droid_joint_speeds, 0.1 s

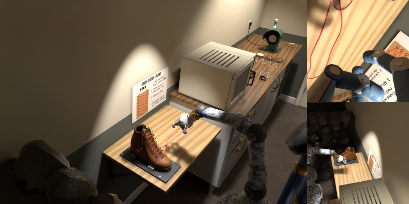R joints 25 9 8 95 2 39 -7, 602 -159 980, 60 -14 -79, 77 -14 62, 23, tips 0 24 102, 15 8 147, -15 8 147. Torso joints 329. Base. Camera 121 1125 2038, 38 -75 -54, -87 -48 5

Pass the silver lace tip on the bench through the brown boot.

[-0.08, 1.31, -0.09, -1.80, -0.22, 1.96, -0.04, 0.84, 0.000, 0.000, 0.000, 0.000, 0.000, 0.000, 0.000, 0.000, 0.000, 0.000, 0.000, 0.000, 0.00]
